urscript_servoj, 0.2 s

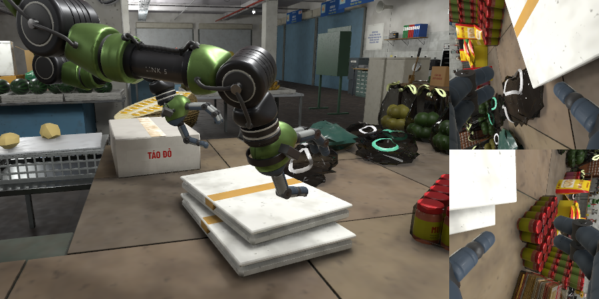R joints 34 36 47 18 -73 -63, 711 -482 179, 78 37 -50, 45 21 87, 65, tips 0 -41 145, 12 40 147, -12 40 147. L joints -32 10 86 -1 -76 2, 602 -94 178, 75 -43 -50, -43 25 -87, 65, tips 0 42 145, 12 -41 147, -12 -41 147. Torso joints 672. Camera 416 -1054 380, 22 94 -25, 97 -23 0
servoj([0.5930, 0.6281, 0.8217, 0.3147, -1.2802, -1.0974]) # right
rq_move(124) # right
set_thumb([0.000, -0.041, 0.145]) # right
set_index([0.012, 0.040, 0.147]) # right
set_middle([-0.012, 0.040, 0.147]) # right
servoj([-0.5536, 0.1792, 1.5024, -0.0149, -1.3285, 0.0363]) # left
rq_move(123) # left
set_thumb([0.000, 0.042, 0.145]) # left
set_index([0.012, -0.041, 0.147]) # left
set_middle([-0.012, -0.041, 0.147]) # left
set_torso([0.672])

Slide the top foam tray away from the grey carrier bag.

servoj([0.5925, 0.6319, 0.8095, 0.3156, -1.2721, -1.0996]) # right
rq_move(123) # right
set_thumb([0.000, -0.042, 0.145]) # right
set_index([0.012, 0.041, 0.147]) # right
set_middle([-0.012, 0.041, 0.147]) # right
servoj([-0.5555, 0.1791, 1.4997, -0.0159, -1.3259, 0.0384]) # left
set_index([0.012, -0.040, 0.147]) # left
set_middle([-0.012, -0.040, 0.147]) # left
set_torso([0.646])
